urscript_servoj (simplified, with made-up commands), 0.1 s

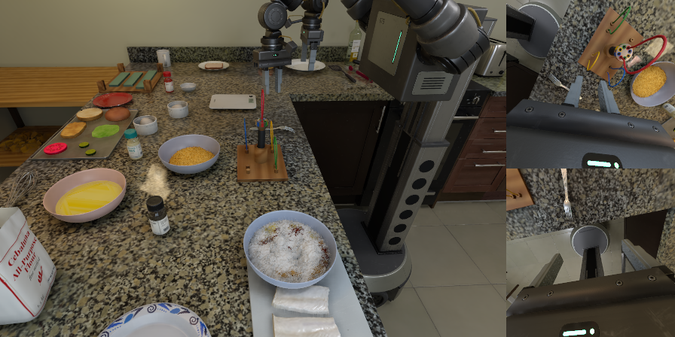R joints 131 15 -106 129 -61 27 -154, 375 -95 255, 0 0 -100, 0 -100 0, 110. L joints 127 4 -128 92 -61 37 -79, 538 115 230, -3 10 -99, 95 31 0, 30. Torso joints 806. Camera 681 1016 559, -8 -81 -58, -100 9 1
right: servoj([2.2796, 0.2577, -1.8473, 2.2480, -1.0627, 0.4791, -2.6926])
right: rq_move(0)
left: servoj([2.2174, 0.0688, -2.2424, 1.6048, -1.0629, 0.6476, -1.3852])
left: rq_move(186)
set_torso([0.806])

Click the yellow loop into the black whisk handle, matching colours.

right: servoj([2.2810, 0.2581, -1.8467, 2.2472, -1.0631, 0.4814, -2.6934])
left: servoj([2.1989, 0.0745, -2.2424, 1.6660, -1.0279, 0.5731, -1.6017])
